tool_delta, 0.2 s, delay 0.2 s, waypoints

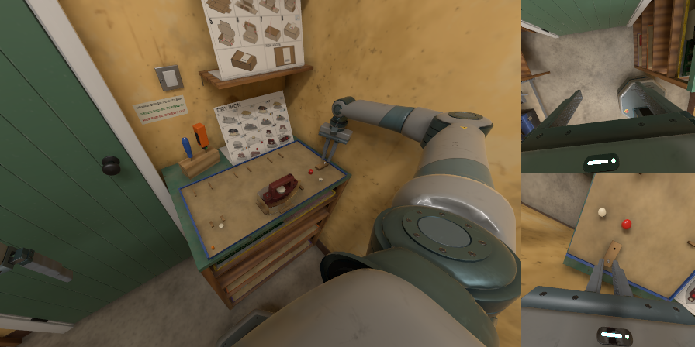R 331 553 675, 0 100 0, -78 0 62, 20. L -534 479 89, 0 100 0, 83 0 56, 128. Base. Head -34 44. Camera 621, 0 70 71, 100 0 0

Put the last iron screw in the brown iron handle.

R500500504499500499500 L501499501500500500500 B500500500
